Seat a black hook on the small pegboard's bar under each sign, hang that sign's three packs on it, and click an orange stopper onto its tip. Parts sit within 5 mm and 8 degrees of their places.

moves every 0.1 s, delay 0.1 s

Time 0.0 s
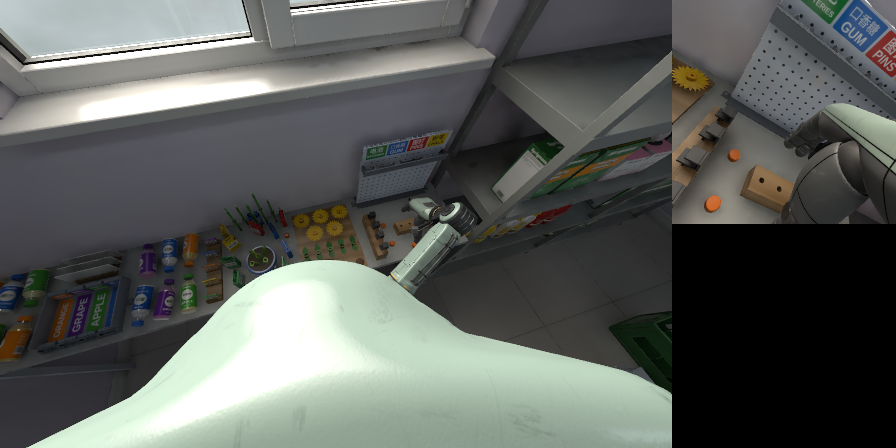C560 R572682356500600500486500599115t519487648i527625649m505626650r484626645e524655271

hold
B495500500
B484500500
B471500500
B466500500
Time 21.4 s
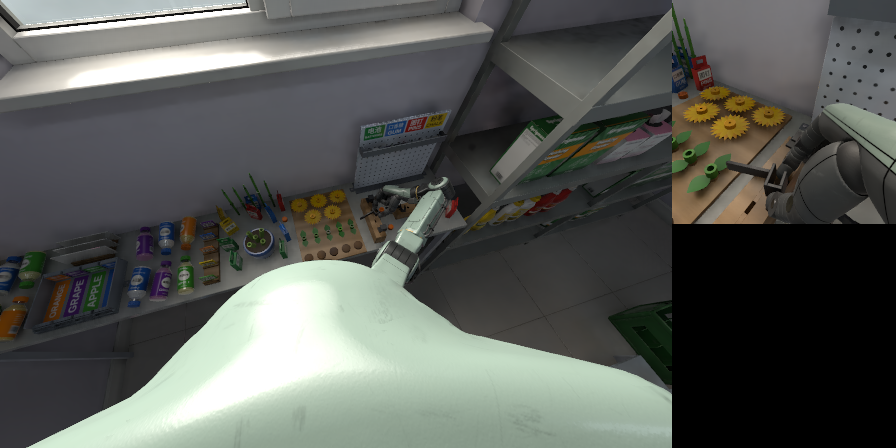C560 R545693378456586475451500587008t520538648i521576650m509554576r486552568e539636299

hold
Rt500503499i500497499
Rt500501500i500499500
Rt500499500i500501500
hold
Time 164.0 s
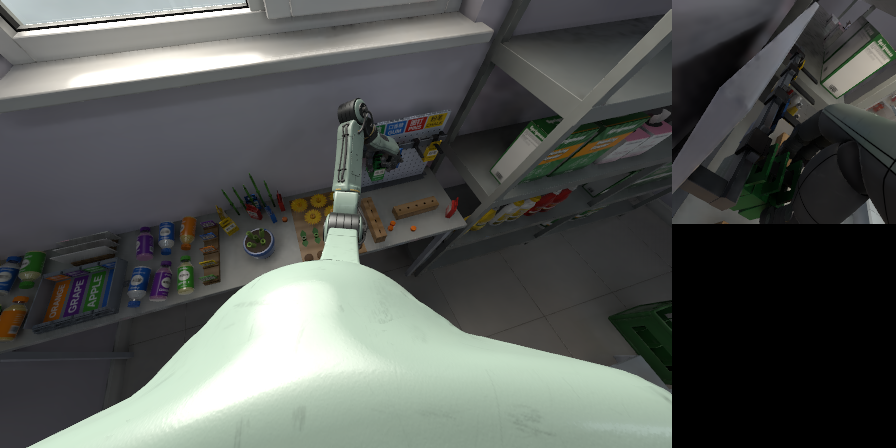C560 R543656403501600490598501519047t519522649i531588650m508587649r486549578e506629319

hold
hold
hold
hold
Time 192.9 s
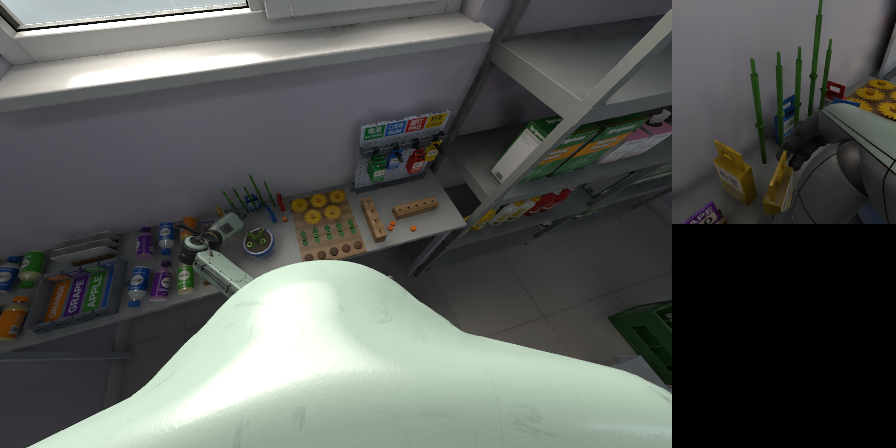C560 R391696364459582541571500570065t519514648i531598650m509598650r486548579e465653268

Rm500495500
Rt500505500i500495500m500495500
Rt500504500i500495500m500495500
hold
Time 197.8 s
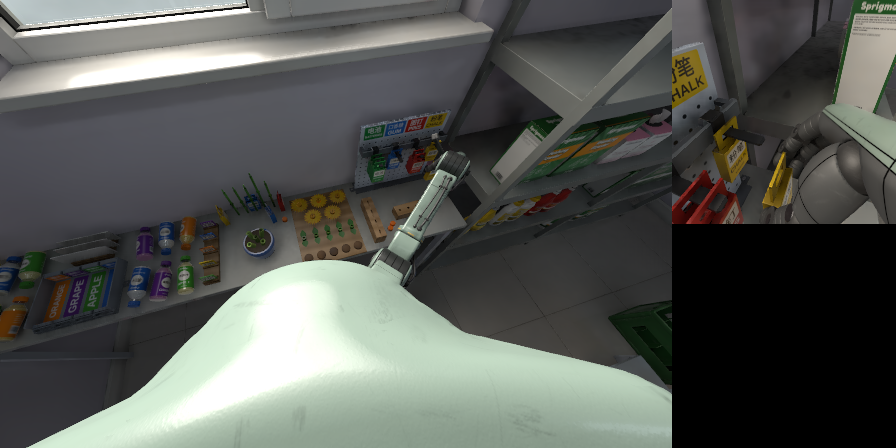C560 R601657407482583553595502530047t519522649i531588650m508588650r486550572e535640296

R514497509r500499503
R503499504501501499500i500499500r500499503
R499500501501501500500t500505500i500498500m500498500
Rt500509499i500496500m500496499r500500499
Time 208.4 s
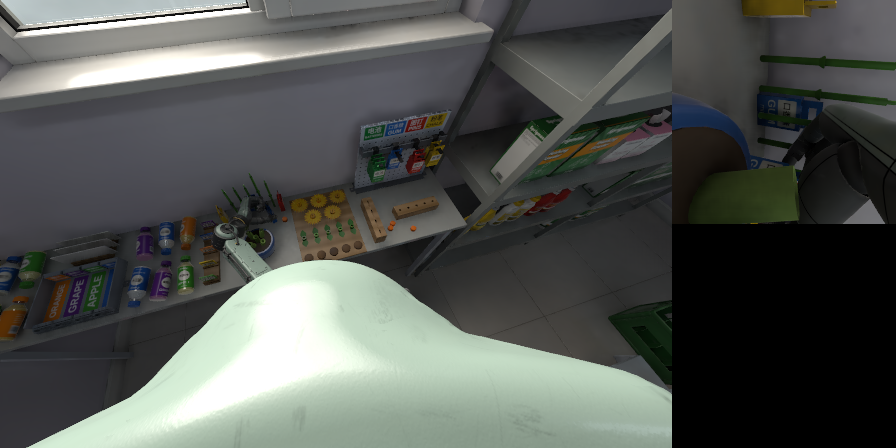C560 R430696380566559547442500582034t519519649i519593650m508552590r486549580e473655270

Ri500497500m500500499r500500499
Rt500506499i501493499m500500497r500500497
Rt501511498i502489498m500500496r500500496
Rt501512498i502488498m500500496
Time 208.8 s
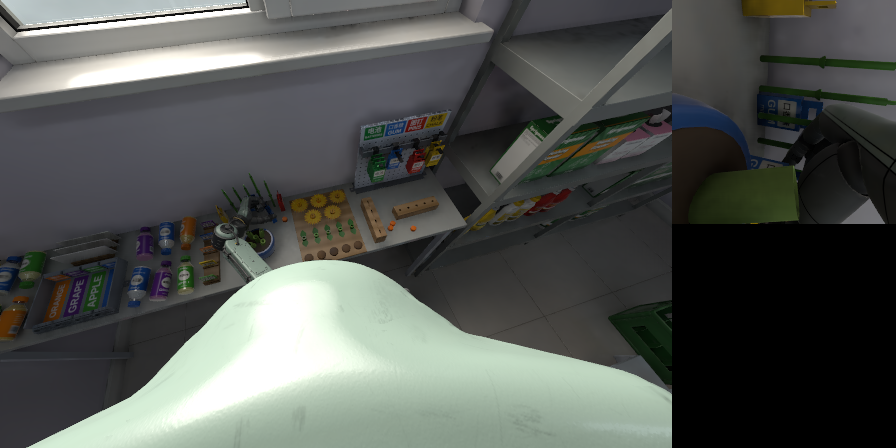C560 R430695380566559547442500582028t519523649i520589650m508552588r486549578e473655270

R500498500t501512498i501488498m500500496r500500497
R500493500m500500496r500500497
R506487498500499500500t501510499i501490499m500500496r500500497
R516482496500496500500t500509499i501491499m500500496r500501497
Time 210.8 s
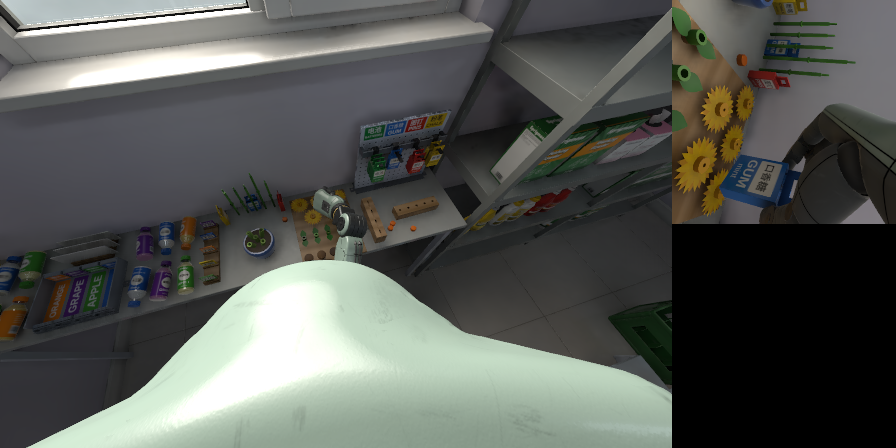C560 R500673379526559577405500533030t519522649i519589650m508552587r486549578e499662247

R546489506499489500500
R552488508499488500500
R557487510499486500500
R558487512499486499500
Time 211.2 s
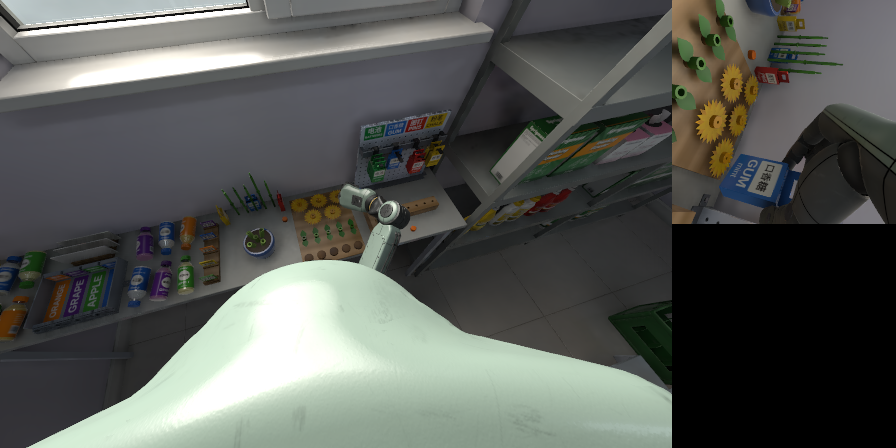C560 R522667382511558581401499514030t519522649i519589650m508552587r486549578e507660261

R556487514499486499500
R552488515499487500500
R547488517499488500500
R543489517499489499500
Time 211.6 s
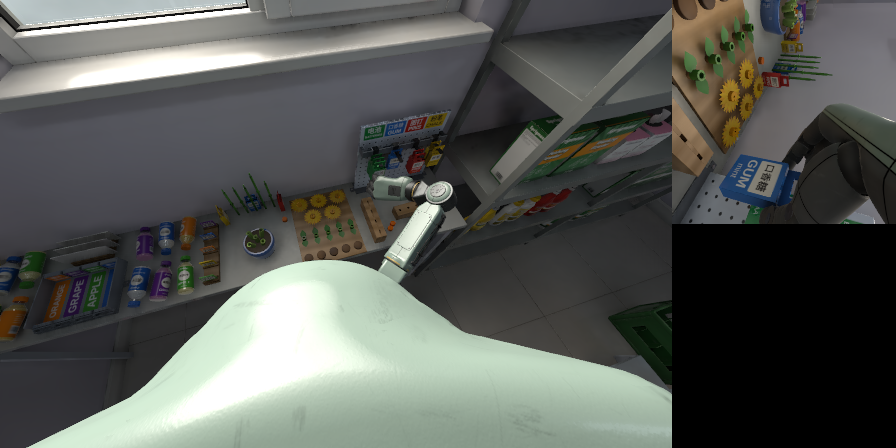C560 R545662388494558581400499493030t519522649i519589650m508552587r486549578e526652280

R538490517499491499500
R533491516499492499500
R528492515499493499500
R524493513499494500500
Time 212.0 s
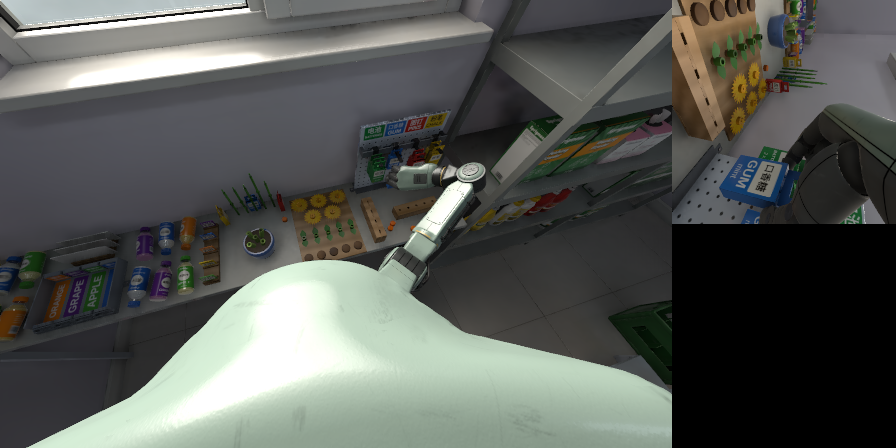C560 R560658395482558579403500478030t519522649i519589650m508552587r486549578e543637295

R516495508500496500500
hold
R500500500
hold
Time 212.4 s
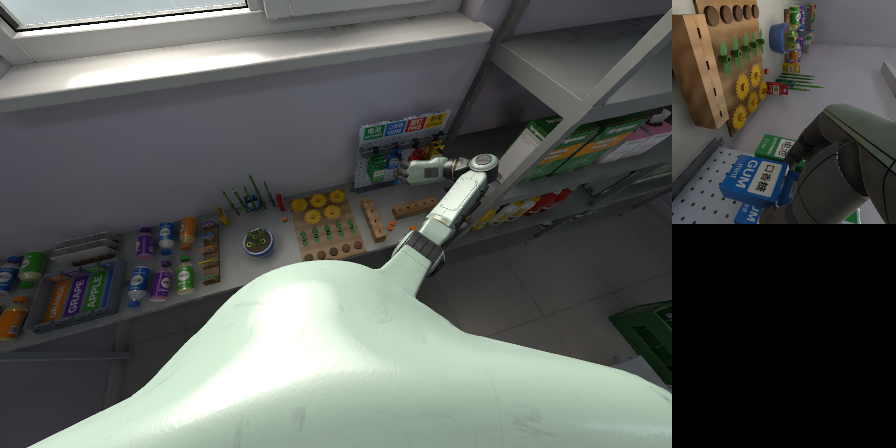C560 R566656398477558578404499473030t519522649i519589650m508552587r486549578e550627302

hold
hold
R500500502
R499500504499500500500
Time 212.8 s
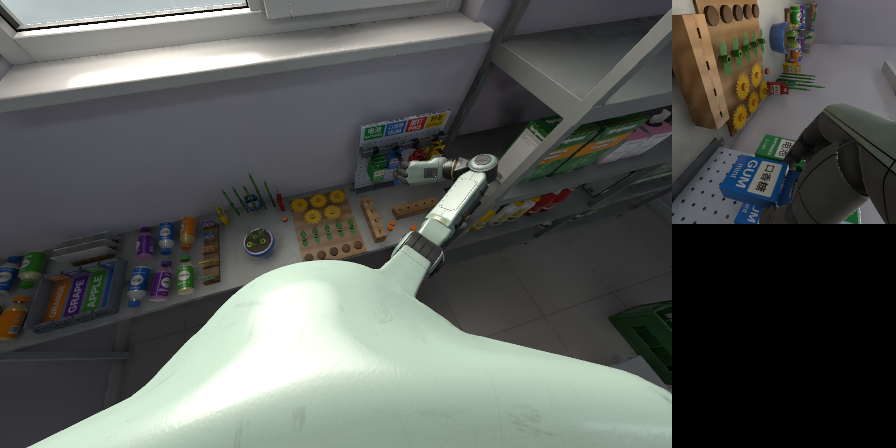C560 R566656398478558578404500473030t519522649i519589650m508552587r486549578e550627302

R497499508
R496499511
R496499515
R496500516
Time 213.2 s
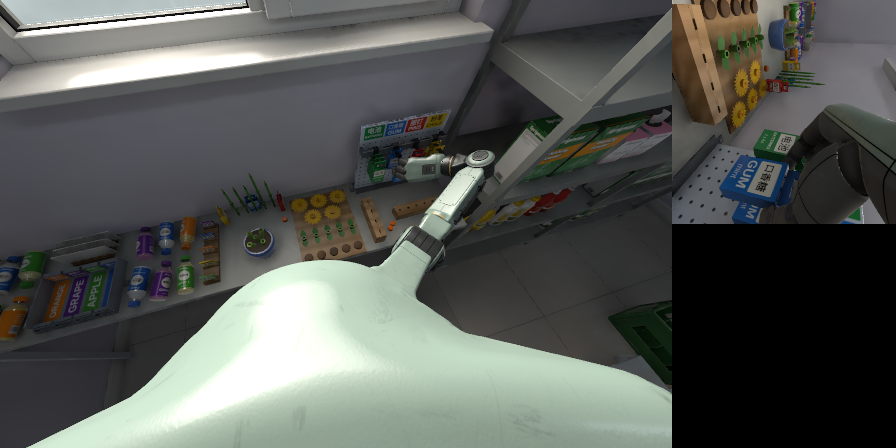C560 R565656402478559578404499473030t519522649i519589650m508552587r486549578e550625304

R497500514
R498500510
hold
R500499501
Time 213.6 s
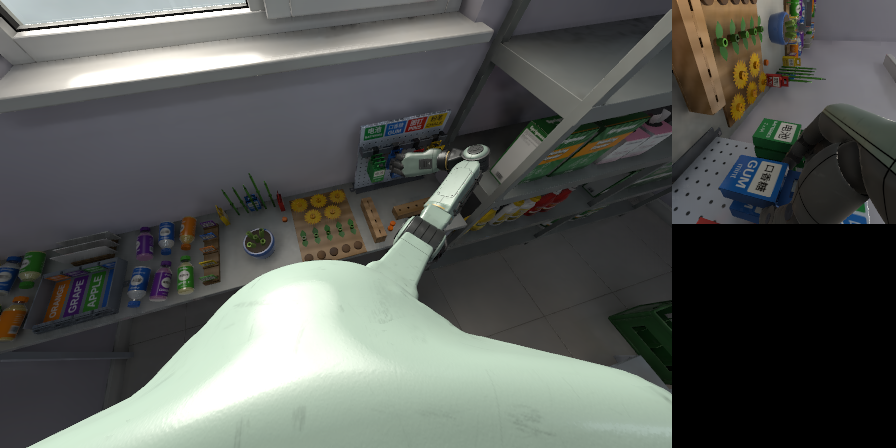C560 R564656408478559577404499473030t519522649i519589650m508552587r486549578e551621308

hold
hold
Rt500501500
Rt500501500i500499500
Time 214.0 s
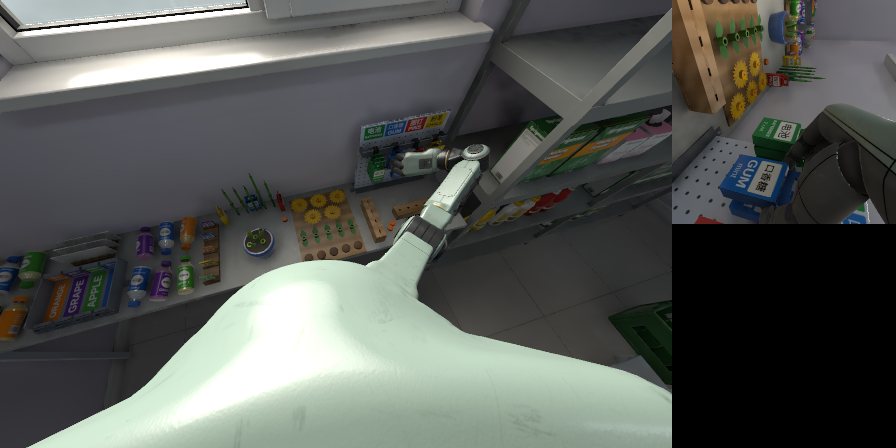C560 R564656408478559578404499473030t519522649i519589650m508552587r486549578e551620309

Rt500499500i500501500
hold
Rt500498500i500501500
Ri500502500
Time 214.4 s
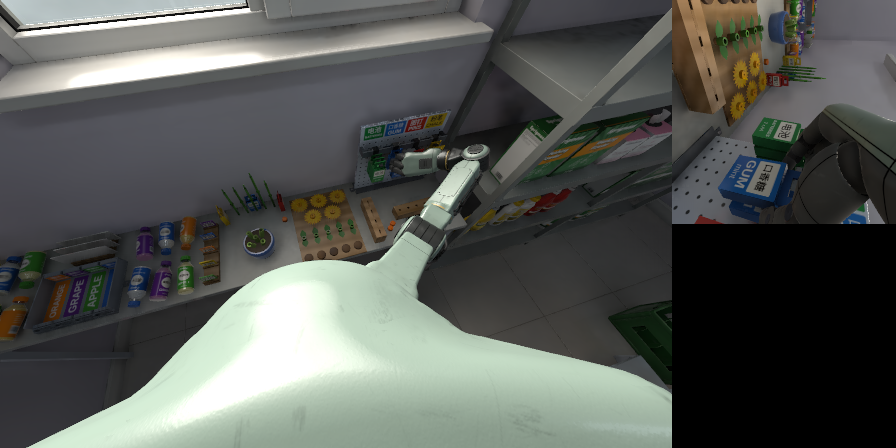C560 R564656408478559578404499473031t519521649i519590650m508552588r486549578e551620309

Rt500497500i500503500
Rt500496500i500504500m500500501r500500501
Rt500497500
Rm500500502r500500501
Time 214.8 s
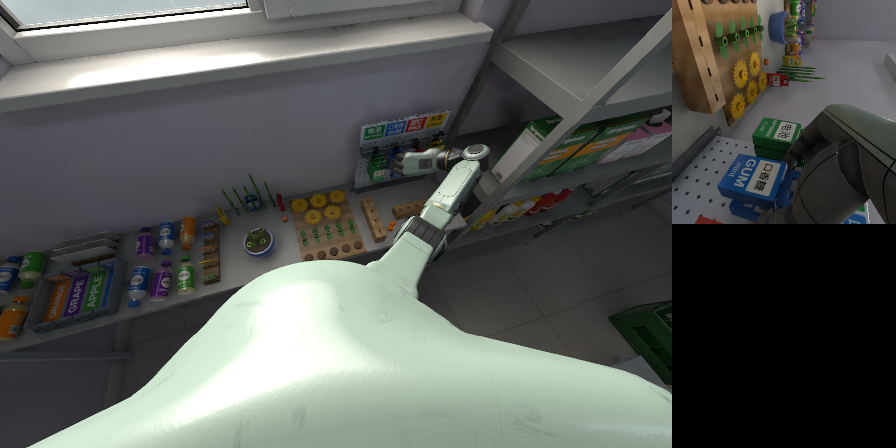C560 R564656408478559578404499473036t519518649i519594650m508552588r486549578e551620308

Rr500500501
R500497497
R502494492
R504489485
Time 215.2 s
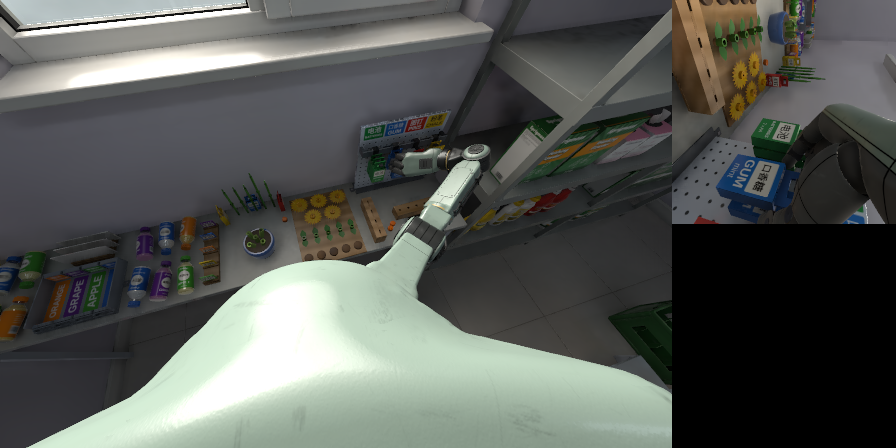C560 R564655407478559578404500473037t520517649i519595650m508552590r486549579e551621308

R505485480
R505486482
R504489487
R502495493
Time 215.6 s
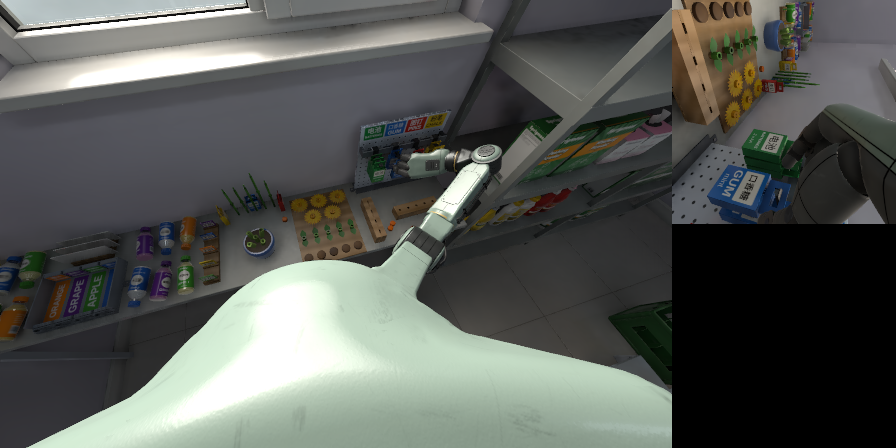C560 R566650400478559578404500473037t520517649i519595650m508552590r486549579e551625304

R501499498
R500500500
hold
R498498500499500500500t500499500i500501500
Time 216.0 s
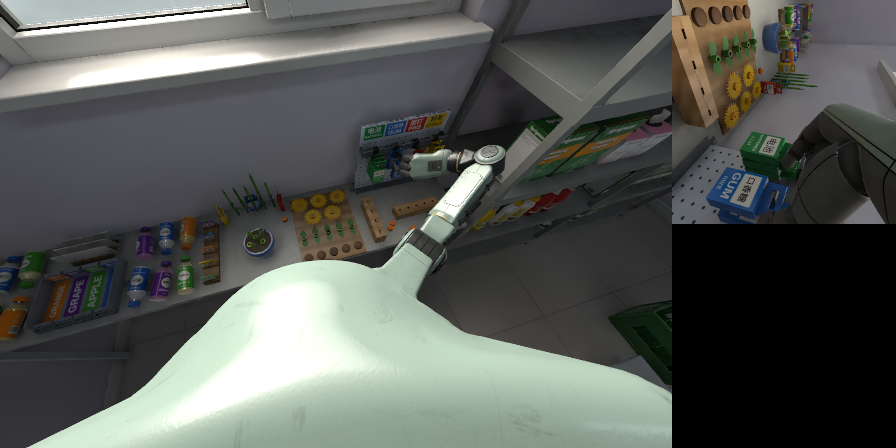C560 R566649398478559578404499473037t520517649i519595650m508552590r486549579e551626303

R493491498496504500500t500495500i500505500
R486482497493509500500t500492500i500508500
R479476494492512501500t500490500i500510500
R476473493491513502500t500489500i500511500
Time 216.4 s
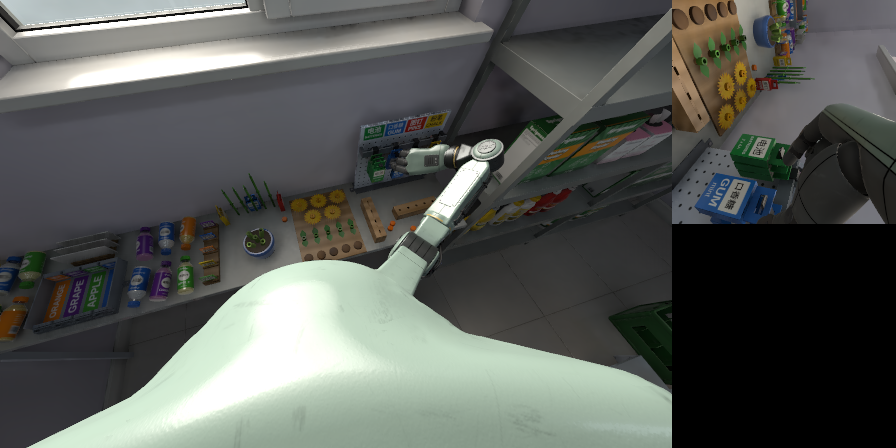C560 R563645397483564575402498480044t519513649i519599650m508552590r486549579e548629302

R474472491491514503500t500489500i500511500
R471473489492515504500t500489500i500511500
R466476488491516505500t500489499i500510499
R459488490488516505500t500489499i500510499
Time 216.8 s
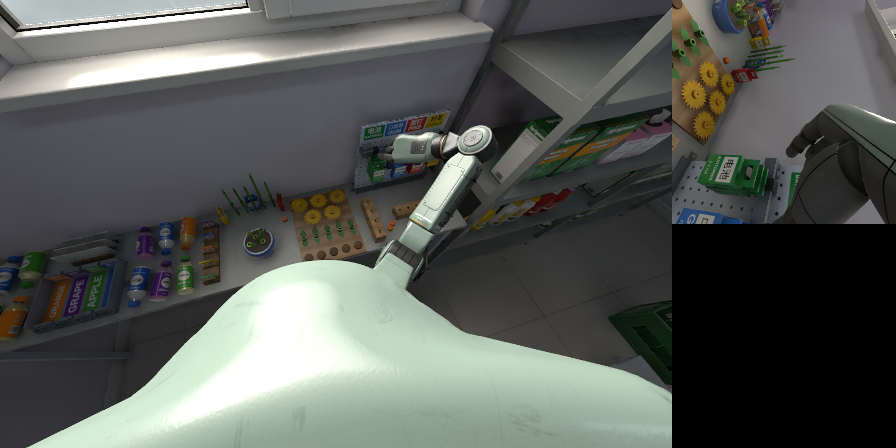C560 R553633393497573568400493502065t519499649i519614650m508552590r486549579e541635299

R451503494485517505500t500491498i500508498
R446515497482518504500i501504499
R444521498481518503500
R443522495482520503500
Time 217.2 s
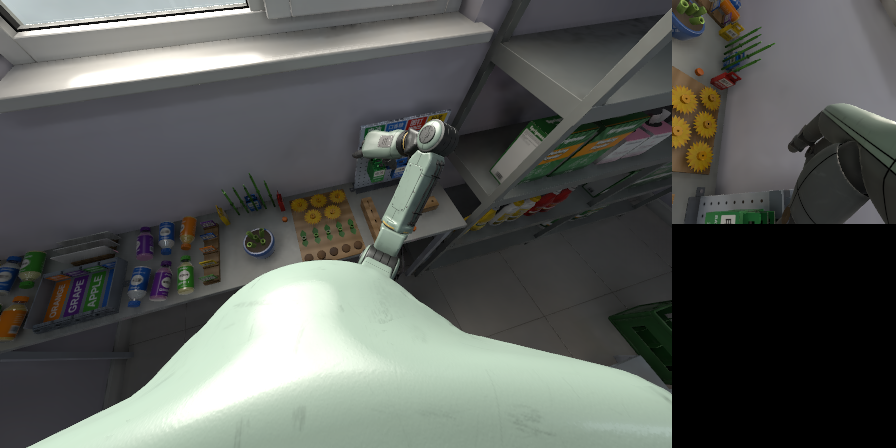C560 R530635389509588546407492535081t519487647i520623649m508552590r486549579e528641299

R443521491484522503500
R444517487486524504500i500503499
R444515485488525504500
R444514483490526504500
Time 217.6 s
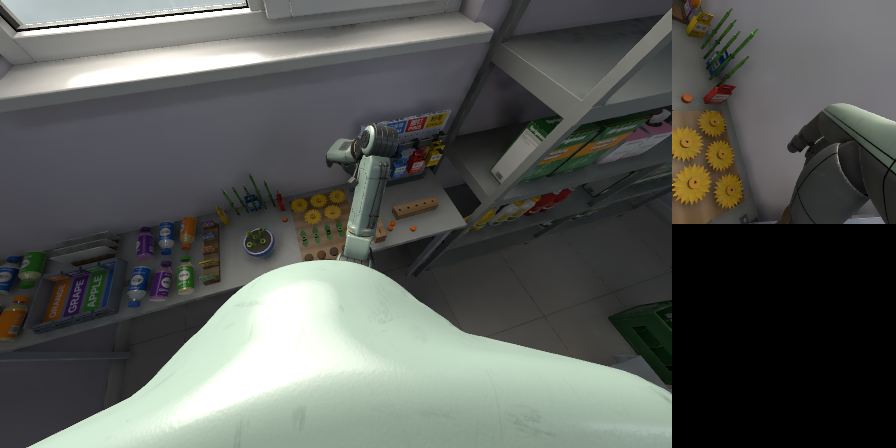C560 R505644384516597519425499566082t519487647i520623649m508552590r486549579e511647297

R445514483491528504500
R446516487492528505500
R446519491493527507500
R446523494494526507500
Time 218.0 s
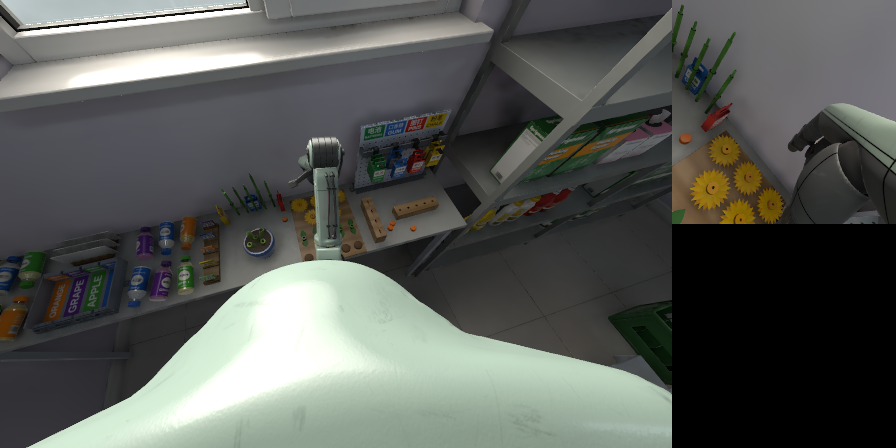C560 R481651377513599499458506591083t519487647i520624649m508552590r486549579e497651291

R447525496495525507500
R447526495497525507500
R446526493499525507500
R446524490501525506500
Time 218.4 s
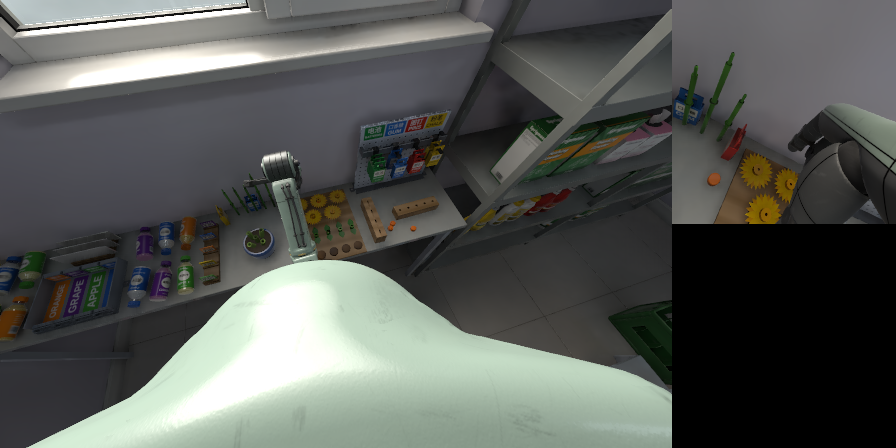C560 R456662374501599490495510599083t519487647i520624649m508552590r486549579e486653285

R447523487503525506500
R449522485506524506500
R451520483508522506500
R454518484510521507500
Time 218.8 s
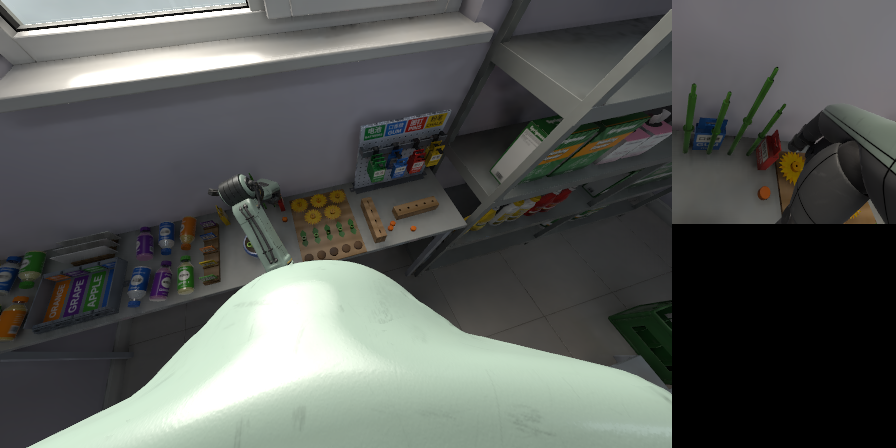C560 R433672368490599498531505595083t519487647i520624649m508552590r486549579e478654278

R456517485512520507500
R461519493512519507500
R467522506512520508500
R474524517512520508500
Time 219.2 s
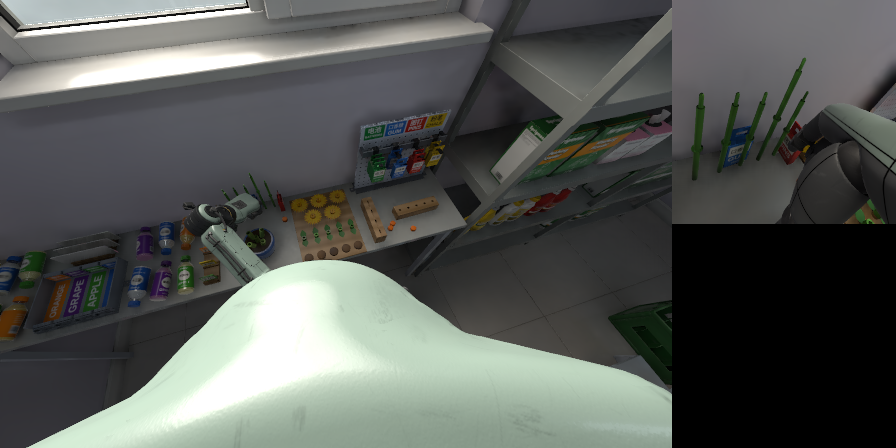C560 R414680365483596520558494581083t519487647i520624649m508552590r486549579e471654272

R481524524511517507500
R486523527510515507500
R490520525509514506500
R492517521508512505500
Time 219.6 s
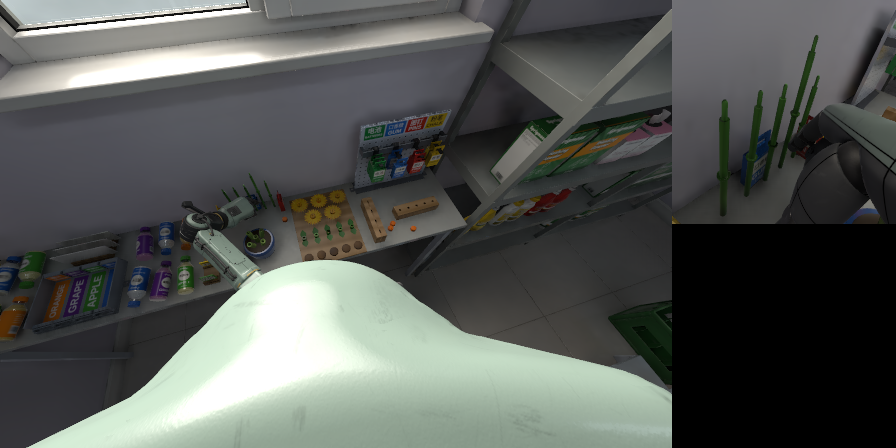C560 R406691376481590540578489562083t519487647i520624649m508552590r486549579e462650276

R495510513505507504500
hold
hold
hold
